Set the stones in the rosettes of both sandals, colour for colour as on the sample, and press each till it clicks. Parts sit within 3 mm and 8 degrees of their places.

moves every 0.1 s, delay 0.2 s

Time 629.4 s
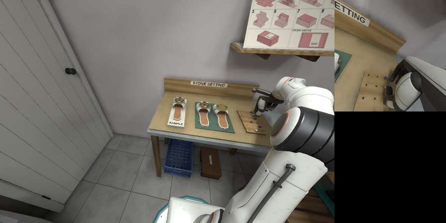C539 R650622395500600500554500584006t524546655i525586657m509562605r486557594l470555585e572544285

R499501499
hold
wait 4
R498499500
hold
R499498499
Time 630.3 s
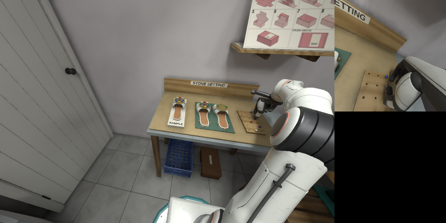C539 R650625395500600500554500584006t524546655i525586657m509562605r486557594l470555585e572544285

hold
hold
hold
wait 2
R499506500t500505500i500495500
R498511501
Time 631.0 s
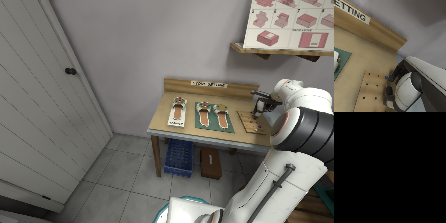C539 R650624395500600500554500584006t524546655i525586657m509562605r486557594l470555585e572544285

R498509500t500505500i501495500
Rt500503500i501495500
Rt500498500i501495500
Ri500495500
Ri500494500
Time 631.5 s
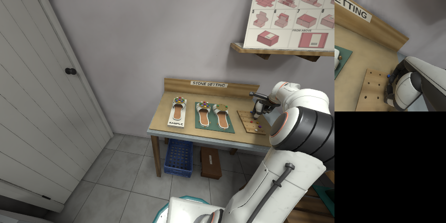C539 R649628396500600500554500584000t524551655i526580657m509562605r486557594l470555585e572545285

Rt500503499i500498499l500500499
Rt501506498i501498497m500500496r500500496l500500497
Rm500500495l501500496
Rt501506498i501497498r500500496l501501496
Ri500496499m500500495r500500496l501501496
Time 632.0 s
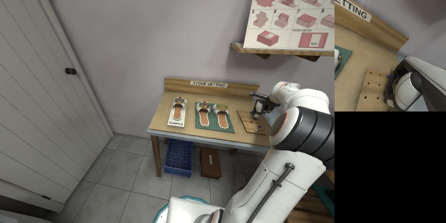C539 R649628396500600500554500584000t524550655i527577656m509562603r486557592l470555583e572545285

Rm500500496r500500496
R499497500m500500496r500501496l500501497
R499495499m500500496r500501496l500501497
R500492499
R500489499m500501497r499501497l500501497
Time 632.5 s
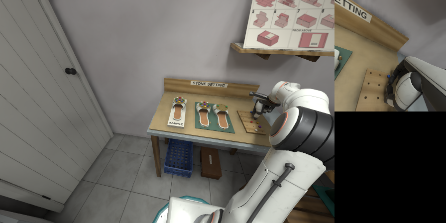C539 R649627396500600500554500584000t524551655i526577657m509562596r486557586l470557577e572545285

R499485500
R496482500
R492478501m500501499r500502499
R486476503
R476475507
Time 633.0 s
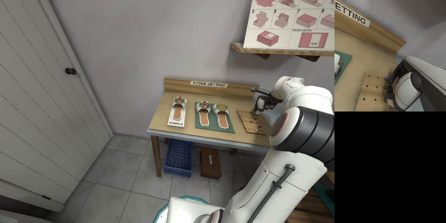C539 R648620396500600500554500584000t524551655i526577657m509563593r486558582l469558574e571544284

R466476509
R459480511500499500500
R456486512
R456493512
R455496512
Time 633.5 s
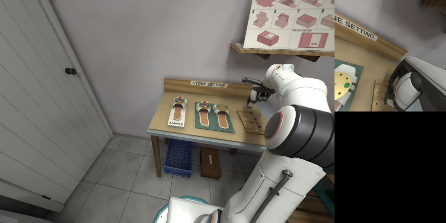C539 R634609400500600501554499584000t524551655i526577657m509564592r486560581l469558574e565541282

R455501512
R457504512
R465507510500499501500
R474508506
R485508503
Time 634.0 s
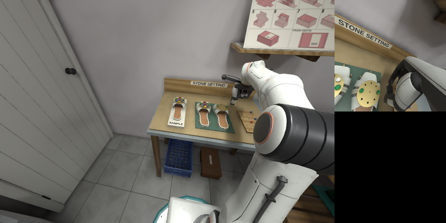C539 R608609407501600500553499585000t524551655i526577657m509564592r486560581l469558574e557539280

R492507501
R497505500500500500500
R499502499
hold
hold
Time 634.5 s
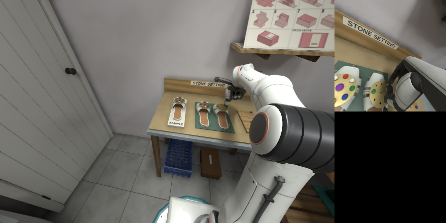C539 R602613409500600500553500585000t524551655i526577657m509564592r486560581l469558574e555538281

R500499499
hold
hold
hold
hold
R501499499
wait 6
R498501499
R497503499
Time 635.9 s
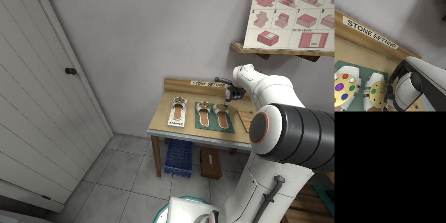C539 R602613409500600500553500585000t524551655i526577657m509564592r486560581l469558574e555539281

R498503499
R500502499
R500501499
R500501498
hold
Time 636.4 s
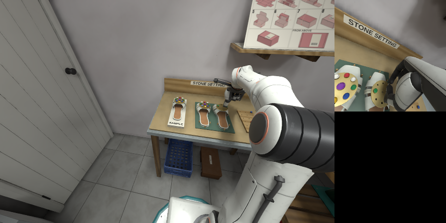C539 R601615409500600500553500585000t524551655i526577657m509564592r486560581l469558574e555539281

R500500499
hold
hold
hold
Rt500502499i501498499
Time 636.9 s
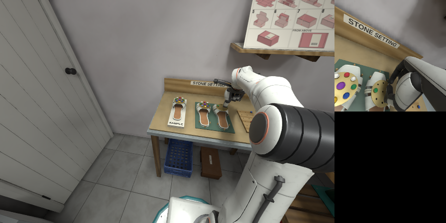C539 R601615409500600500553500585000t524551655i526578657m509564592r486560581l469558574e555538281

Rt500501500i500499500
R500498499t500499500i500501500
R500497499t500498500i499502500
R500496499t500497500i499503500
R500494499t500494500i499509500m500500503r500498503l501498503
R503491498t500497500m500502505r500498506l500498505
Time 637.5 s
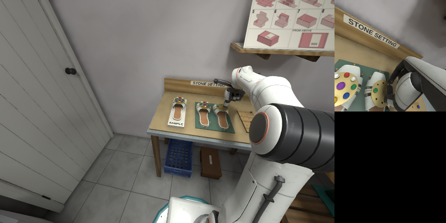C539 R601615409500600500553500585000t524550655i526578657m509564592r486560581l469558574e555539281

R507489498t500499500m500498509r500499505l500499504
R514489497i500501500m500499506r500499503l500499502
R521490497m500499504r500500503l501500502
R532491495m499500503l501500502
R540493494m499500503r500500503l501500502
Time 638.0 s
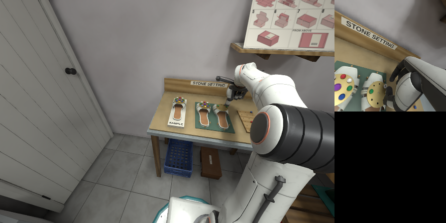C539 R604611409500600500553500585007t524546655i525587657m509562600r486558587l469556578e556539281

R547495494m500500503r500500503l500500502
R548499494m500500503r500500503l500500502
R549505493500501500500r500500503l500500503
R548509494
R545516494m500500501l501500502
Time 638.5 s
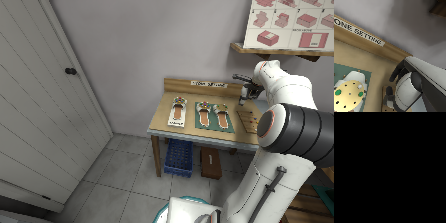C539 R627608406500600500553500585007t524546655i525587657m509562604r486557591l469556582e564542285

R540521494
R529523496501501499500
R517521497
R507517498
R502512499
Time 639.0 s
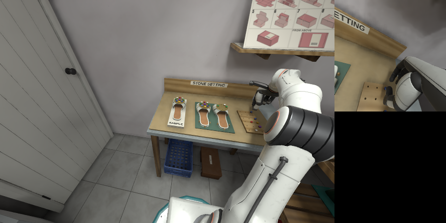C539 R649618404499600499554501584007t524546655i525587657m509562605r486557593l470556584e575548291

R500507499
R500504499
hold
hold
hold
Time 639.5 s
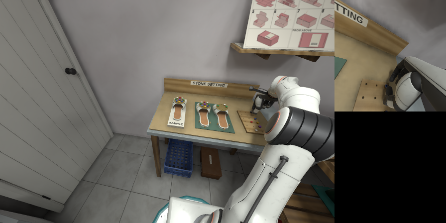C539 R652624404500600500554500584007t524546655i525587657m509562605r486557593l470556584e576549291

hold
hold
R499499500
hold
hold
R499499499
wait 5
R498505500t500505500i500494500
R497511501
R497509501i500494500
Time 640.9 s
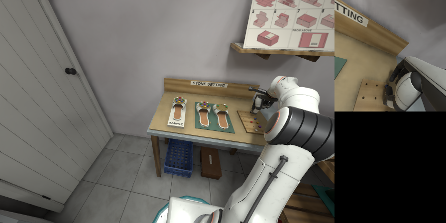C539 R651624404500600500554500584007t524546655i525587657m509562605r486557593l470556584e576549291

Rt500503499i501494499
Rt501498499i501494499
Ri501494499
Rt501500500i500499500
Rt500504499i500499498m500500498r499500498l500500498
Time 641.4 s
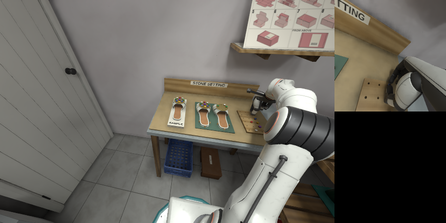C539 R651628405500600500554500584000t524550655i526578657m509562605r486557593l470556584e576549292

Ri500499498m500499495r499500496l500500496
Ri500498499
Rm500500495r500500496l501501496
Rm500500496r500501496l501501497
Rm500500496r500501496l501501497
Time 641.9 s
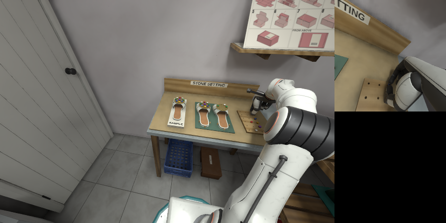C539 R651628405500600500554500584000t524550654i526577656m509561601r486557590l470556581e576549292

R499497499t501504499m500500496r500501497l500501497
R499494499m500501497r500501497
R500491499i501497499r500502498
R500489499m500501499
R498486499m500500499r500501499
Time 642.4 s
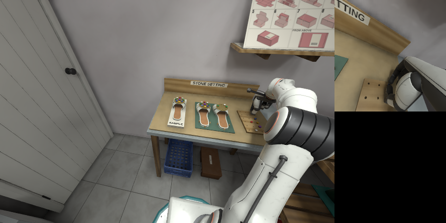C539 R651627404500600500554500584000t524550655i526577657m509562595r486558585l469558576e576549292

R496483499l501500499
R491479499m500500499
R484477499
R472476498t500504498m500500499r499501499
R462477498m500500499
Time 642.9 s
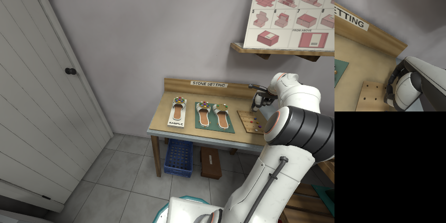C539 R649619404500600500554500584000t525551655i527577657m509563594r486559583l470558575e574548290

R457482497i500496498r500501499l500501499
R455487497m500501499r500500499
R454491497
R454494497499499501500
R453498497
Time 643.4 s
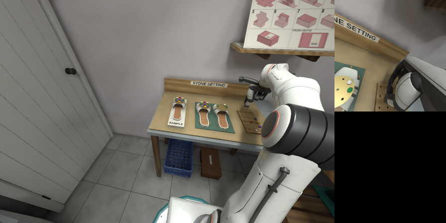C539 R632609403500600501554499584000t524551655i526577657m509563593r486560583l469558575e563541283

R453500497500499500500
R453503497
R455505497
R464507497
R474507498
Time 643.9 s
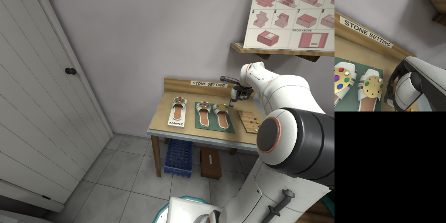C539 R604608402501600501553499585000t524551655i526577657m509564592r486560582l469559574e553536274

R485507499
R491506499
R496504499
R499503499
hold
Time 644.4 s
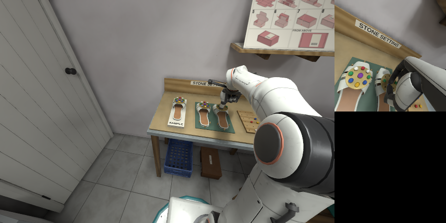C539 R591612401501600500553499585000t524551655i526577657m509564592r486560582l469559574e550535271

R500500499
hold
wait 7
R501499498
hold
R500499499
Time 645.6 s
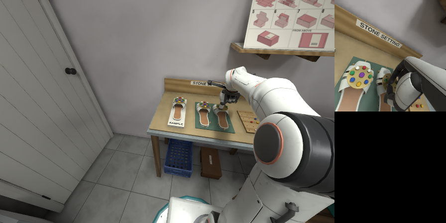C539 R590613401500600500553500585000t524551655i526577657m509564592r486560582l469559574e550535271

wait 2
R500501499
R499502500
R499502500
R500501499
R500502499
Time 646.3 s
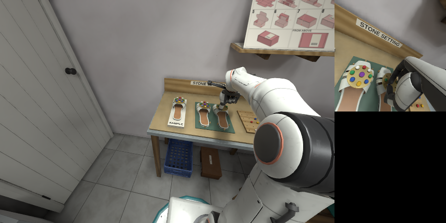C539 R590614401500600500553500585000t524551655i526577657m509564592r486560582l469559574e550535271

R500502499
Rt501505498m500500499r500501499
R500501499
hold
hold
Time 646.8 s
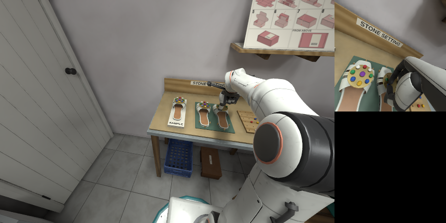C539 R590615401500600500553499585000t524551655i526577657m509564592r486560582l469559574e550535271

hold
R500500499t500503499i500498499
Rt499500500i500499500
R500499499t500499500i500501500
R500498499t500498500i500502500
R500496499t501497500i500503500
R501494499t500494500i499508500m500500503r500499502l500499502
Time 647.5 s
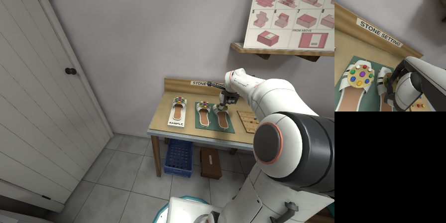C539 R590615401500600500553500585000t524550655i526577657m509564591r486561582l469559574e550535271

R503491498t500497500i499508500m500499508
R507490496t500499500i499506500m499500508r500496506l501496505
R513489493m499500508r500496506l501499504
R520490490t500501500m500498506r500496505l500499503
R529491487m500499505r500500503l500500502
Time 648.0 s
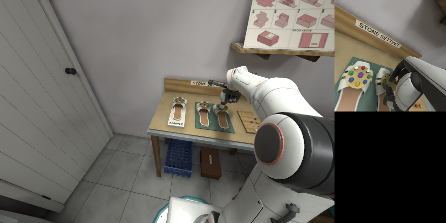C539 R591612401500600500553499585008t524545655i525586657m509563596r486559583l469558576e550535270

R537493484m500500503r500500503l500500502
R543495481m500501502l501500502
R545497480r500500503l501500502
R545500480r500501502l501500502
R544504480500501500500l500500502
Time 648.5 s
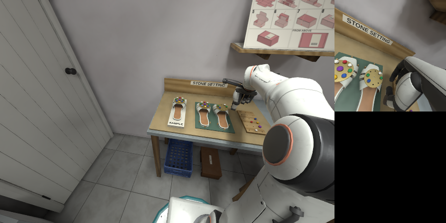C539 R608608393500600500553500585007t524546655i525587657m509562604r486556591l469556581e553535268

R544507480r500501501l500500502
R543510481
R541516482
R537521483
R527523487
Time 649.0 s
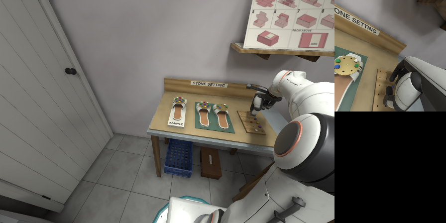C539 R631610384499600500553500585007t524546655i525587657m509562605r486557593l469556584e559536270

R517521491
R507516495
R502511498
R500507499
R500504499
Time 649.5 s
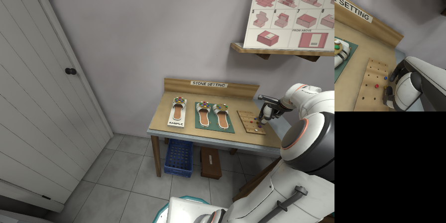C539 R646622378499600500553500585007t524546655i525587657m509562605r486557594l469556584e565538272

R500501499
hold
hold
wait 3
R498505500t500505500i500494500
R497510501
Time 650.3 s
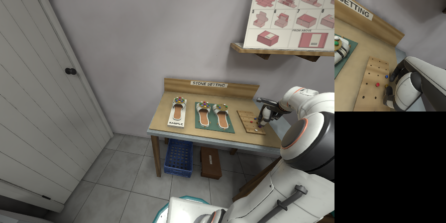C539 R647625377500600500554500584007t524546655i525587657m509562605r486557594l469556584e565538273

Ri501494500
R499501500t500503500i501494500
Rt500498500i501494500
Ri500494500
Rt500501499i500499499
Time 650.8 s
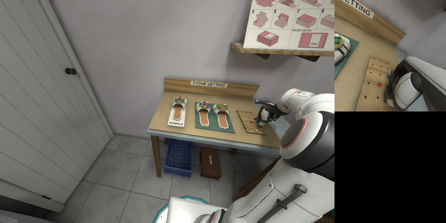C539 R646628378500600500554500584000t524551655i526581657m509562605r486557594l470556584e565538273

Rt500505498i500498498m500500498r500501498l501500498
Rt501506498m500499495r500500496l501501496
Ri501497498r500500496
Rm500500495r500500496l501501496
Rm500500495r499500496l500501497
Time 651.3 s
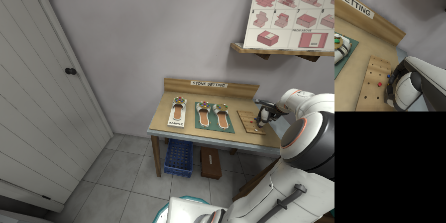C539 R646628378500600500554500584000t524550655i526577657m509562603r486557592l470556583e565538273

Rr499500496l500501497
Rm500500496r500501496l500501497
R499500500m500500496r500501496l500501497
hold
Ri500497499m500501497r499501498l500500498
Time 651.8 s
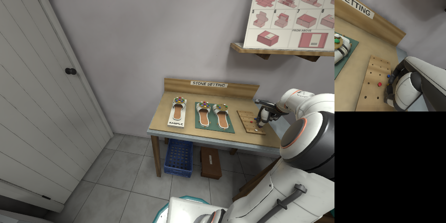C539 R646628378500600500554500584000t524550655i527577656m509561596r486557586l470558577e565538273

Rm500502498r500502498
hold
hold
R500498500
R500495500
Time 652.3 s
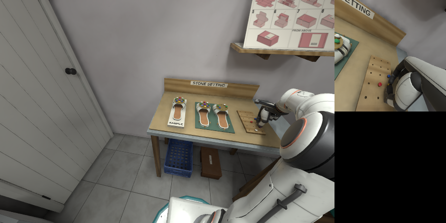C539 R646628378500600500554500584000t524550655i526577657m509563591r486560582l469558574e565538273

R500492499
R499490499
R498486500
R496482501
R491477503
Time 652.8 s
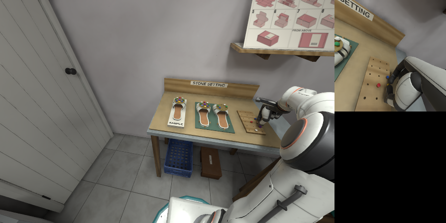C539 R646624378500600500554500584000t524551655i526577657m509563591r486560582l469558574e565538273

R484475506
R473474511
R462476514
R456482516
R454488518
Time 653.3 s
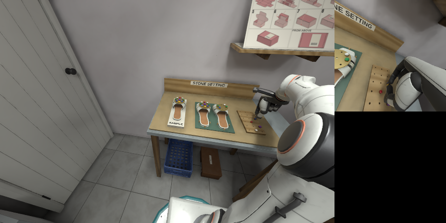C539 R637612382500600501554499584000t524551655i526578657m509563591r486560582l469558574e561536270

R454493518
R453497518
R452501518500499501500
R455505517
R463507514
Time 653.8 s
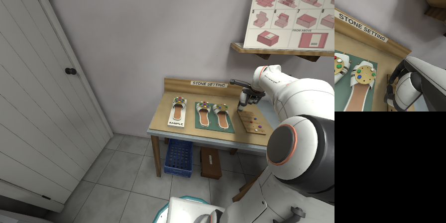C539 R611608392501600500554499584000t524551655i526577657m509563591r486560582l469558574e553535268

R474508510
R483508506
R491507503
R496505501
R499503499
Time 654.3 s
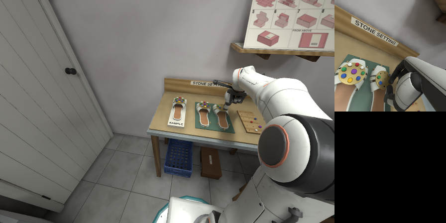C539 R596612398500600500553500585000t524551655i526577657m509563591r486560582l469558574e551535269

R500501499
hold
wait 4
R501498499
hold
hold
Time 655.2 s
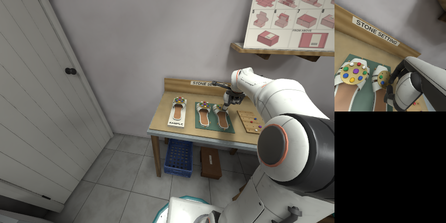C539 R595613398500600500553500585000t524551655i526577657m509563591r486560582l469558574e551535269

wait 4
R499501500
R497503501
R498503500
R499502499
R500501499
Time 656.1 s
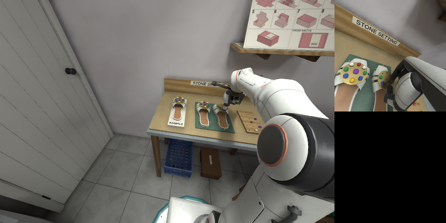C539 R595614398500600500553500585000t524551655i526577657m509563591r486560582l469558574e551535270

R500501499
R501501498
R501501498
hold
hold
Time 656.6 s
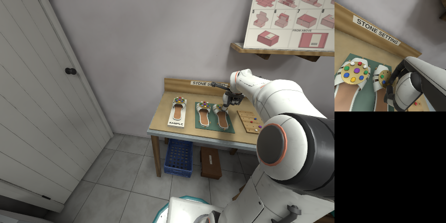C539 R595615398500600500553500585000t525551655i526578657m509563591r486560582l469558574e551535270

hold
Rt500502499i501498499
R500499499t501500500i500499500
Rt500499500i500501500
R500498499t500498500i499502500
R500496499t500497500i500503500
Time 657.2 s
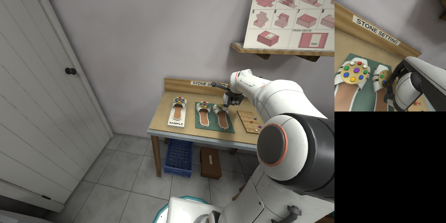C539 R595615398500600500553500585000t525551655i527577657m509563591r486560582l469558574e551535270

R500493499t500494500i499509500m500498504r500499503l500499502
R502491498t500497500m500497506l500500504
R506490497t500499500i499505500m499500509r500498509l500499505
R512489494m499500509l500499505
R519489491m500501508r500499506l500500504
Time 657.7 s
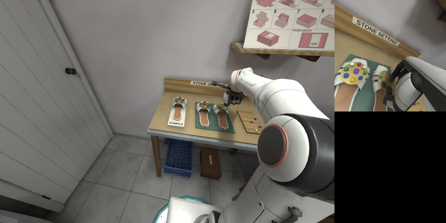C539 R595613398500600500553500585007t525545655i525585657m509561595r486559584l469558576e551535269

R527491487m500500503r500500503l501500502
R535493484m500500503r500500503l501500502
R540496481
R542500480l500499502
R543505480
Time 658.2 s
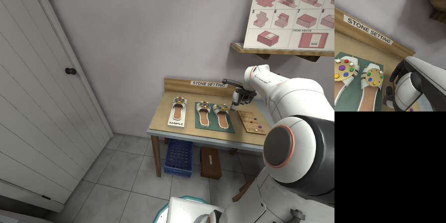C539 R607608393500600500553500585007t525546655i525587657m509562604r486557592l469557582e552534268

R542510481500501499500m500501500
R538517482l501499501
R534522483
R525524488
R514522492
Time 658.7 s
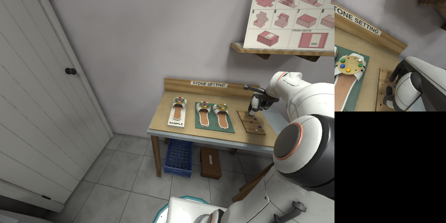C539 R630613383500600500553500585007t525546655i525587657m509562605r486557594l469556584e557535268

R506517496
R502511498
R500507499
R500504499
hold
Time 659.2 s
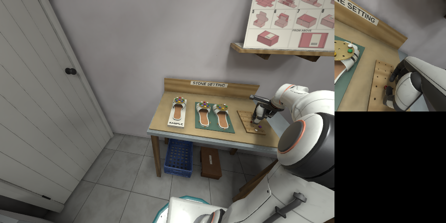C539 R638623379500600500554500584007t525546655i525587657m509562605r486557594l470555584e561536270

hold
R499499499
hold
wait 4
R499505500t500505500i501494500
R498510500
